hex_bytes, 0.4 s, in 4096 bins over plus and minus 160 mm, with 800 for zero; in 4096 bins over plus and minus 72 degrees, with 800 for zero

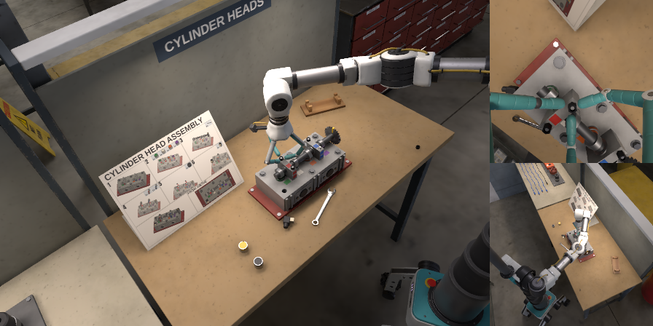R 24 994 871, 0 100 1, 55 -1 83, 22, tips 0 -18 167, 15 9 168, -15 8 168. Base. Camera 1952, -8 75 66, 99 10 0

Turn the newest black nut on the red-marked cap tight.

7F98077F77FE80A295DF9800800800800800800800800800800800800
